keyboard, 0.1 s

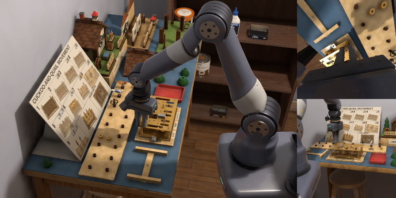R -22 1077 1110, 0 100 0, -89 0 45, 16. Camera 1160, 0 65 76, 100 0 0

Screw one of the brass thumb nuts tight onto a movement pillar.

> e13 x7
